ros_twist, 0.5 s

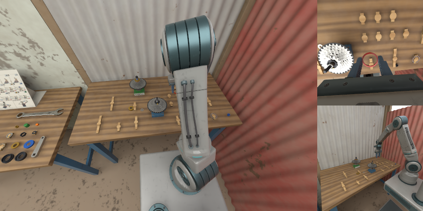R 519 -40 196, 1 -6 -100, 1 -100 6, 41. Base. Head -7 52. Camera -2 141 732, 61 -7 -79, -12 -99 0

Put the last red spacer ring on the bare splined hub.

twist: {linear: {x: -0.043, y: 0.216, z: 0.002}, angular: {x: -0.05, y: 0.01, z: 0.00}}
gripper: {position: 0.029}
cmd_vel: {linear: {x: 0.000, y: 0.000}, angular: {z: 0.000}}
head: {pan: 0.00, tilt: 0.00}
